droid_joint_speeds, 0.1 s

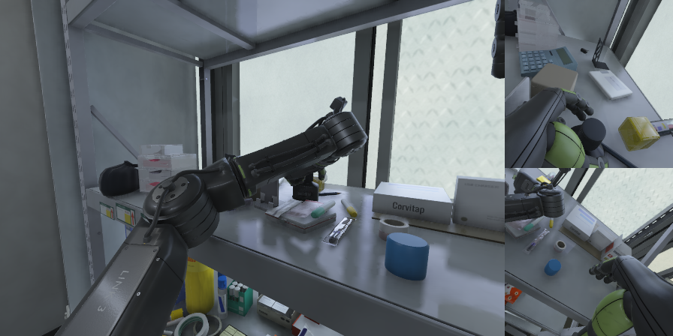R joints 165 -2 -92 41 -61 116 -131, 296 11 1551, 0 0 -100, 100 0 0, 96, tips 15 -12 123, 21 106 124, 4 106 125, -13 107 122, -28 104 102. L joints 124 26 -97 63 51 -102 138, 651 309 1393, 79 13 -60, 16 -99 0, 62, tips 15 -8 125, 24 -85 125, 6 -85 125, -10 -40 66, -22 -39 59. Torso joints 464. Camera 96 59 1494, 78 61 -14, 62 -79 0

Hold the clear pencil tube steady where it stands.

[0.00, 0.00, 0.00, 0.00, 0.00, 0.00, 0.00, 0.00, 0.000, 0.000, 0.000, 0.000, 0.000, 0.000, 0.000, 0.000, 0.000, 0.000, 0.000, 0.000, 0.000, 0.000, 0.000, 0.02, 0.03, 0.01, 0.05, 0.00, -0.03, 0.00, 0.44, 0.000, 0.000, 0.000, 0.000, 0.011, 0.000, 0.000, 0.012, 0.000, 0.000, 0.000, 0.000, 0.000, 0.000, 0.000, 0.000]
